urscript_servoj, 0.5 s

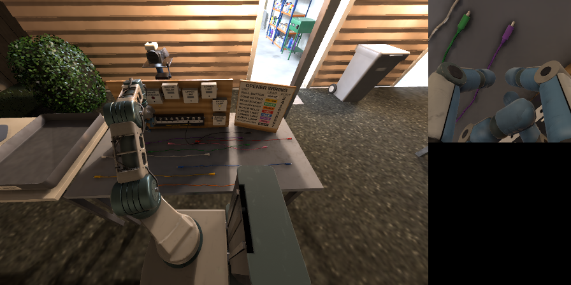R joints 38 38 45 60 -11 75 28, 337 -579 130, 5 0 -100, -6 -100 -1, 21, tips 0 -20 157, 22 0 158, 0 20 157, 24 0 99. Torso joints 576. Base. Head -90 48. Camera -60 85 726, 0 -67 -74, -100 0 0
servoj([0.6624, 0.6651, 0.7846, 1.0392, -0.1855, 1.3044, 0.4824])
rq_move(221)
set_thumb([0.000, -0.020, 0.157])
set_index([0.022, 0.000, 0.158])
set_middle([0.000, 0.020, 0.157])
set_ring([0.024, 0.000, 0.099])
set_torso([0.576])
set_base([0.000, 0.000, 0.0000])
set_head([-1.5703, 0.8381])

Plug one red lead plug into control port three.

servoj([0.6293, 0.5497, 0.9274, 1.0092, 0.1461, 1.2198, 0.1262])
set_index([0.023, 0.000, 0.158])
set_middle([0.000, 0.021, 0.157])
set_ring([0.023, 0.000, 0.099])
set_base([0.000, 0.000, 0.0001])
set_head([-1.5686, 0.8376])
